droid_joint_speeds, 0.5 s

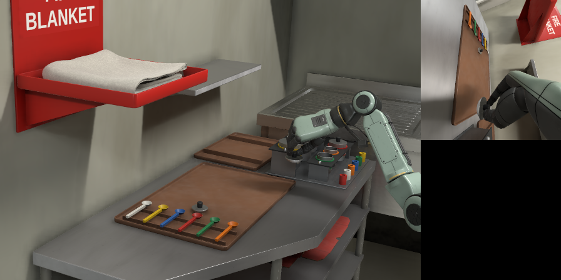R joints -29 15 122 33 -88 -76, 516 369 127, 59 27 -76, -29 95 10, 2, tips 20 41 148, 21 70 150, 8 54 76, -13 52 67. Torso joints 545. Base. Camera -1286 713 716, 95 -5 -30, -3 -100 5

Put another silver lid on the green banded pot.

[0.50, 0.18, -0.30, 0.36, -0.12, -0.37, 1.00, 0.000, 0.000, 0.000, 0.000, 0.000, 0.000, 0.000, 0.000, 0.000, 0.000, 0.000, 0.000, 0.000, 0.000, 0.000, 0.000]
